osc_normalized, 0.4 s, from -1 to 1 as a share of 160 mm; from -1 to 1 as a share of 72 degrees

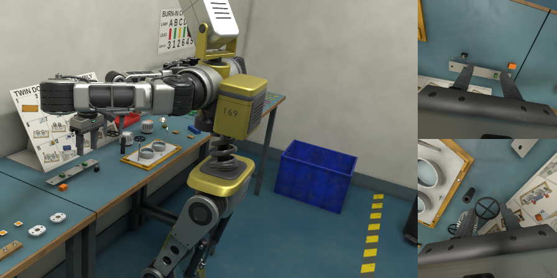R 456 -57 89, 1 1 -100, 64 77 1, 50. L 380 186 122, 1 0 -100, 2 100 0, 54. Base. Camera -421 1151 713, 33 -86 -38, -90 -41 13

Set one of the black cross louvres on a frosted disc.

[-0.548, -0.119, 0.050, 0.000, 0.000, 0.000, 0.27, 0.000, 0.000, 0.000, 0.000, 0.000, 0.000, 0.01, 0.000, 0.000, 0.000]
